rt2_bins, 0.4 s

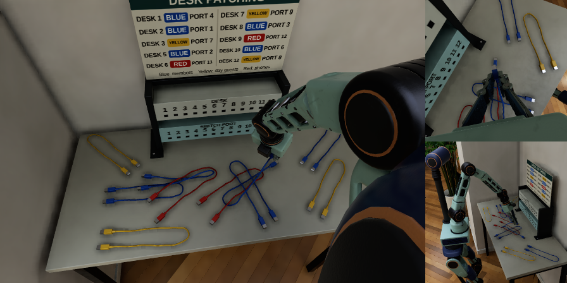R 504 47 157, 34 -24 -91, -60 -80 -1, 13. Base. Camera -2 252 820, 64 -1 -77, 1 -100 2

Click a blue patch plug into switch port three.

0 113 175 185 127 128 168 255 128 128 128
